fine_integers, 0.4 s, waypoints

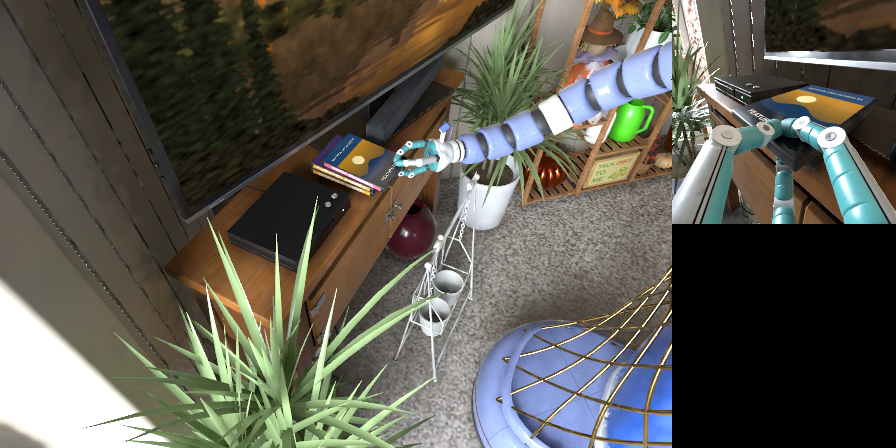R 652 -59 45, 65 76 7, 69 -55 -46, 7, tips 0 -9 144, 6 0 145, -17 10 146. Camera 249 773 811, 41 -54 -73, -84 -54 -7
65204,-5924,4484,-16534,-3188,-14146,711,0,-906,14449,562,21,14476,-1722,1013,14566

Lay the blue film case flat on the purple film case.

64615,-5937,4437,-16526,-3169,-14168,1658,0,-1511,14516,1162,396,14537,-2228,1314,14641
